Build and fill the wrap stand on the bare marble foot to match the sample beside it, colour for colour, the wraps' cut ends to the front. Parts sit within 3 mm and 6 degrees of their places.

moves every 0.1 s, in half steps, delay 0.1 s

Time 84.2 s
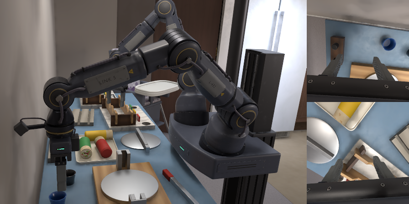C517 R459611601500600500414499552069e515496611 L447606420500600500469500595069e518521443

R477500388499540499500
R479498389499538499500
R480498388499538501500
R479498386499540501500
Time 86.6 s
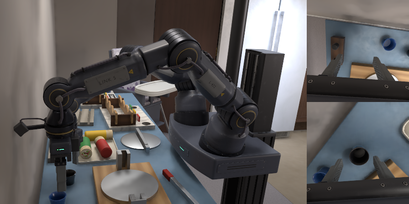C517 R434632481500600500545500589069e485540531 L447606420500600500469500595069e518521443

R500498503500500500500
R502498504
hold
R502506504
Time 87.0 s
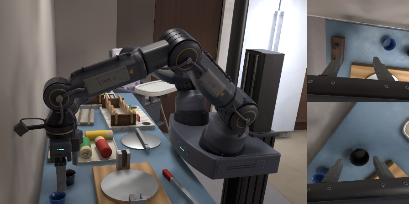C517 R434632481500600500545499589069e485541531 L447606420500600500469500595069e518521443

R500514506
R500528506
R500538506
R502538504
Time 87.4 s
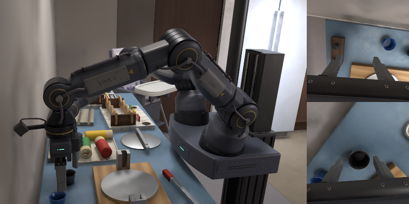C517 R434636482500600500545499589069e485542531 L447606420500600500469500595069e518521443

R500524503
R501512501
hold
hold
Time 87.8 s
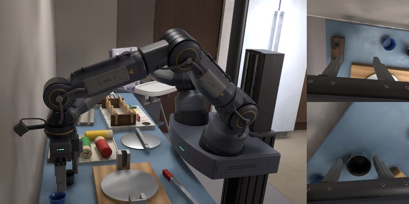C517 R434642482500600500545499589069e484546530 L447606420500600500469500595069e518521443

R503496503499500501480
hold
R501498501
hold
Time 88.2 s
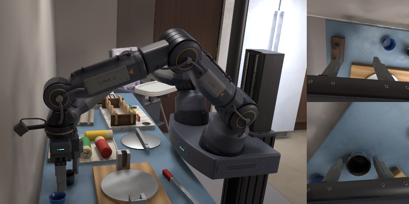C517 R434641482500600500545500589069e484545530 L447606420500600500469500595069e518521443

hold
hold
hold
R500486503
R502468504500500500497
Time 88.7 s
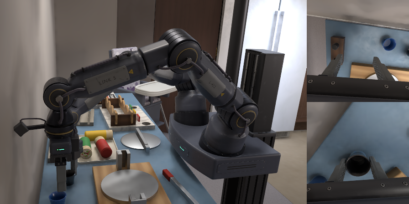C517 R434642482500600500545500589051e484546530 L447606420500600500469500595069e518521443

R505438507
R509412517
R516400536
R525402555
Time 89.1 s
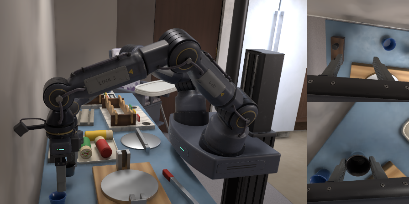C517 R434631483500600500545500589051e486538532 L447606420500600500469500595069e518521443

R535420575
R543436590
R546456601
R548470605
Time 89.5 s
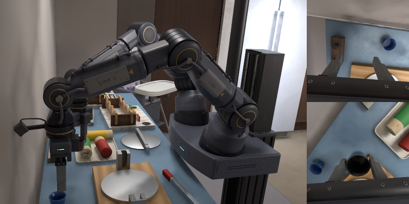C517 R441614497499600500545501589051e492517544 L447606420500600500469500595069e518521443

R549482607
R551490611
R549496609
R549498609
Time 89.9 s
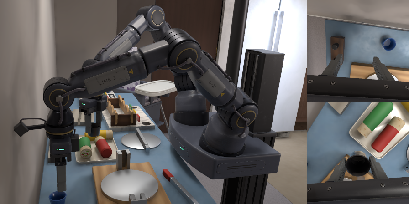C517 R451609518499600500545501589051e499503559 L447606420500600500469500595069e518521443

R552498609
R551498611
R552498609
R549498609
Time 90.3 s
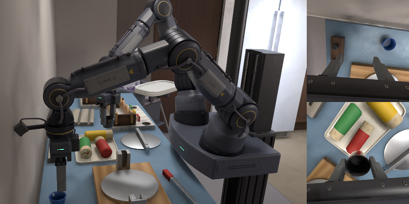C517 R461609540499600500545501589051e506495574 L447606420500600500469500595069e518521443

R551498611
R551498611
R552500609
R552500609
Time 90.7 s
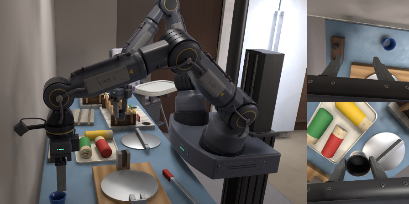C517 R471609563500600500545501589051e516491589 L447606420500600500469500595069e518521443

R552500609
R551498608
R551502608
R549506609
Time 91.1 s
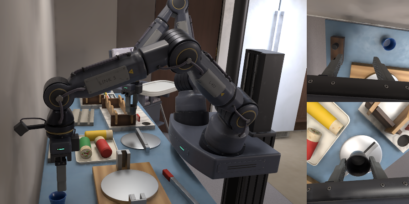C517 R482609585500600499545501589051e528490604 L447606420500600500469500595069e518521443

R549514607
R549520607
R545536600
R541552591
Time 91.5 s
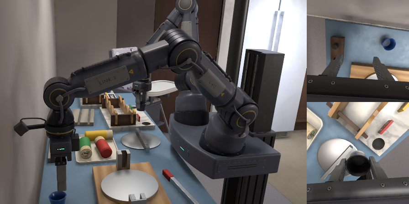C517 R492612607500600499545501589051e539490611 L447606420500600500469500595069e518521443

R532568569
R518576543
R507566519
R505546510
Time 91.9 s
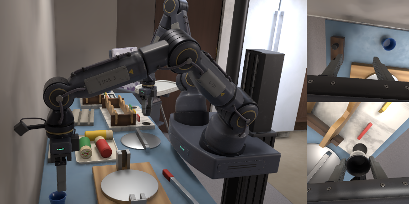C517 R499625621500600499545501589051e522493608 L447606420500600500469500595069e518521443

R503522503
R503508500
hold
hold
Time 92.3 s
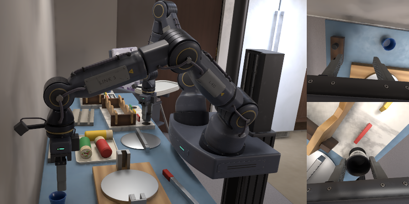C517 R499632622500600500545500589051e514497611 L447606420500600500469500595069e518521443

R500500500
R500504500501500501500
R500508500502500504500
R501510499
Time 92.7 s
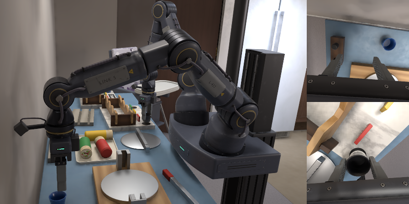C517 R499632622499600501545500589051e513497611 L447606420500600500469500595069e518521443

R500510500
R500510500
R501510501
R503508500
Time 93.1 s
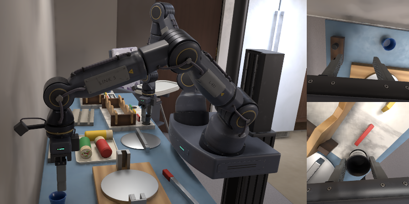C517 R499635622498600501545500589051e511499613 L447606420500600500469500595069e518521443

R503508500
R503508500
R503510500
R501510501
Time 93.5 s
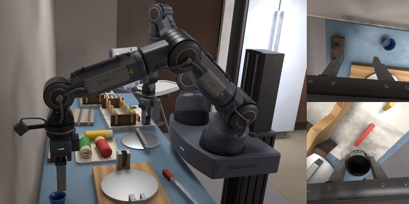C517 R499637622498600501545500589051e509500615 L447606420500600500469500595069e518521443

R500510500
R501508501
R503508500
hold
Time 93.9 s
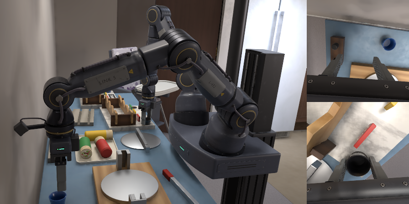C517 R499639622498600501545500589051e507502616 L447606420500600500469500595069e518521443

R503498500
hold
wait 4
R501500499500500500514 L499504510
R501498499 L493512523
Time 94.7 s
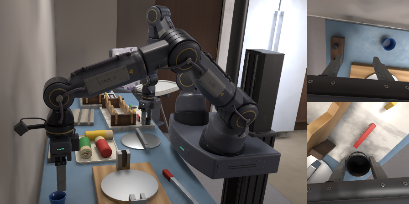C517 R499639622498600501545500589051e507503617 L447606420500600500469500595069e518521443

R501486501 L484526545
R501468501 L475538561
R499442499 L471546574
R496418496 L468550577
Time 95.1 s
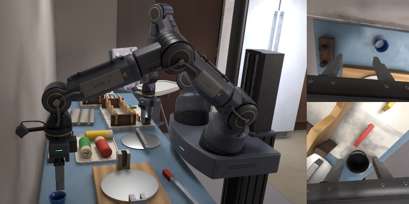C517 R499635622498600501545500589065e510500614 L443612430500600500469500595069e514522446

R488400492e625448473 L470556578
R481398491499500499500e642468507 L472560569
R464406492 L481558550
R444420487500502497500 L488554535
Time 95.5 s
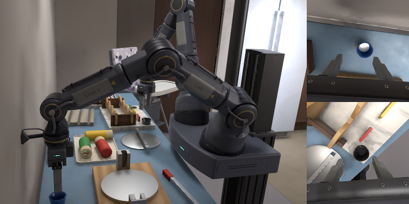C517 R495615620498600500545501589065e533490609 L437624445500600500469500595069e506528453

R421444480 L492542517
R408472473 L496528507
R414492473 L500512500
R428498478500498500500
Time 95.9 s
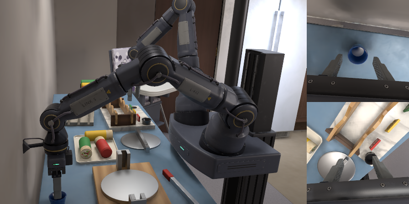C517 R479606616500600500546500589065e534490609 L435632449500600500469500595069e502533455

R451498485
R471498490500500500500 L503498500
R488498495
hold
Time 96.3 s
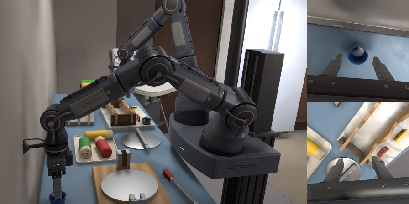C517 R469606613500600500545500589065e524491604 L435632449500600500469500595069e503533455

hold
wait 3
R501500501
hold
hold
